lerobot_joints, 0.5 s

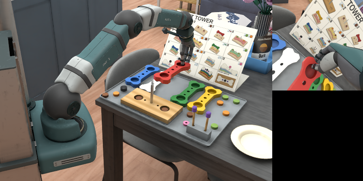R joints -29 55 54 47 -5, 676 356 108, -17 -15 -97, 82 53 -22, 8, tips 16 34 124, 23 57 125, 7 57 125. Torso joints 518. Base. Camera -29 -864 834, 30 79 -54, 94 -35 2
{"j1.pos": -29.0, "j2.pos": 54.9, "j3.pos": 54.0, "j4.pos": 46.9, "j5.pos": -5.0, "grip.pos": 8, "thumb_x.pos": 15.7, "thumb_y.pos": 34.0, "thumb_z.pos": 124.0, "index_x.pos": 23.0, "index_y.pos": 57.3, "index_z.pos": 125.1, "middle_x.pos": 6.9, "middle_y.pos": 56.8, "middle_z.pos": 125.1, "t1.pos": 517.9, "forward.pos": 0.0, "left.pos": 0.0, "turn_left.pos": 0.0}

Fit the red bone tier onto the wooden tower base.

{"j1.pos": -28.0, "j2.pos": 34.6, "j3.pos": 78.2, "j4.pos": 42.0, "j5.pos": -4.7, "grip.pos": 0, "thumb_x.pos": 17.6, "thumb_y.pos": 55.1, "thumb_z.pos": 116.0, "index_x.pos": 21.6, "index_y.pos": 48.1, "index_z.pos": 121.8, "middle_x.pos": 5.3, "middle_y.pos": 47.1, "middle_z.pos": 121.0, "t1.pos": 517.9, "forward.pos": 0.0, "left.pos": 0.0, "turn_left.pos": 0.0}
